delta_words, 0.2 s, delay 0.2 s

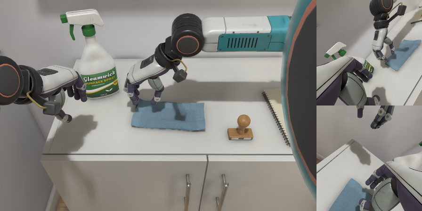R -51 525 534, 0 100 0, -99 0 12, 33, tips 15 23 122, 21 72 123, 4 72 123, -13 72 119, -28 74 108. L -193 432 425, 5 99 13, -34 14 -93, 42, tips 15 -19 122, 21 -76 123, 4 -77 123, -12 -77 119, -27 -79 107. Camera 589, -2 71 70, 100 3 0

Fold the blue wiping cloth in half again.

R left 2 down 1 ccw 1 open 1t500500500i500500500m500500500r500500500l500500500 L right 0 open 1t500500500i500500500m500501500r500500500l500500500
